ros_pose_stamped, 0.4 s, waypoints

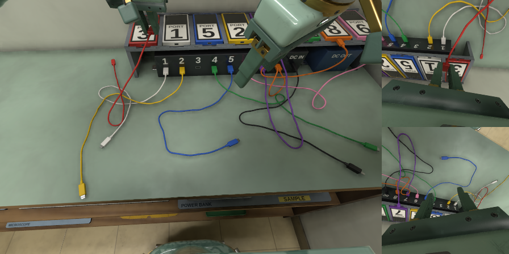R 423 -120 1032, 22 15 -96, -56 83 0, 55. L 624 70 999, 39 -7 -92, 19 98 1, 15. Base. Head -3 57. Camera 197 -3 1223, 54 -3 -84, -5 -100 0
right_pose: {position: {x: 0.4233, y: -0.1200, z: 1.0320}, orientation: {x: -0.293, y: 0.947, z: 0.039, w: 0.129}}
right_gripper: {position: 0.0553}
left_pose: {position: {x: 0.6237, y: 0.0704, z: 0.9990}, orientation: {x: 0.096, y: 0.974, z: -0.016, w: 0.203}}
left_gripper: {position: 0.0148}
base: {forward: 0.0000, left: 0.0000, turn_left: 0.000}
head: {pan: -0.049, tilt: 0.999}

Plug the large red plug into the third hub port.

right_pose: {position: {x: 0.4233, y: -0.1201, z: 1.0319}, orientation: {x: -0.293, y: 0.947, z: 0.039, w: 0.129}}
left_pose: {position: {x: 0.5979, y: -0.0165, z: 0.9594}, orientation: {x: 0.007, y: 0.979, z: -0.002, w: 0.203}}
left_gripper: {position: 0.0002}
base: {forward: -0.0001, left: 0.0000, turn_left: 0.000}
head: {pan: -0.048, tilt: 0.998}
